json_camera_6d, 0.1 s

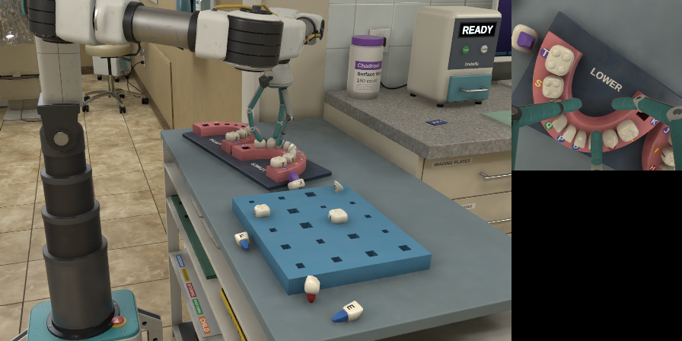R 42 -86 1399, -6 90 42, -58 -38 72, 45, tips 0 -29 200, 25 14 200, -25 14 200. Base. Camera 527, 2 -93 -37
{"arm": {"position": [0.042, -0.086, 1.399], "rotation": [-0.810, 0.202, -0.550, -0.583, -0.378, 0.719], "gripper": 0.045, "thumb": [0.000, -0.029, 0.200], "index": [0.025, 0.014, 0.200], "middle": [-0.025, 0.014, 0.200]}, "base": [0.000, 0.000, 0.000]}

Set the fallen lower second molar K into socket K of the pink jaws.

{"arm": {"position": [0.079, -0.056, 1.326], "rotation": [-0.838, 0.166, -0.519, -0.529, -0.477, 0.702], "gripper": 0.044, "thumb": [0.000, -0.029, 0.200], "index": [0.025, 0.015, 0.200], "middle": [-0.025, 0.014, 0.200]}, "base": [0.000, 0.000, 0.000]}
